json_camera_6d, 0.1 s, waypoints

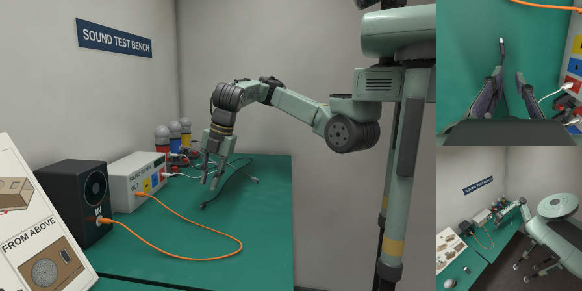R -25 102 841, -22 93 30, -90 -31 31, 25. Base. Camera 1145, -1 -98 -22
{"arm": {"position": [-0.025, 0.102, 0.841], "rotation": [-0.383, 0.199, -0.902, -0.897, -0.313, 0.312], "gripper": 0.025}, "base": [0.000, 0.000, 0.000]}

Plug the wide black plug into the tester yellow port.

{"arm": {"position": [-0.021, 0.119, 0.818], "rotation": [-0.305, 0.205, -0.930, -0.923, -0.302, 0.237], "gripper": 0.025}, "base": [0.000, 0.000, 0.000]}
